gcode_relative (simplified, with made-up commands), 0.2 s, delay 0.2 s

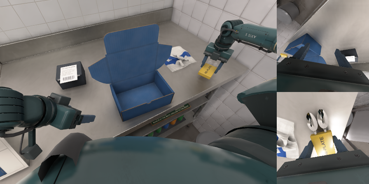R 430 -597 52, 0 0 -100, -91 -42 0, 64. L 363 58 146, 35 -36 -87, 72 69 0, 84. Base. Head -24 51. Camera 99 -31 508, 57 -26 -78, -41 -91 0

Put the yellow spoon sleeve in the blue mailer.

T1 G91 G1 X-0.3 Y-0.1 Z1.5 A0.0 B0.0 C0.0 S61.0
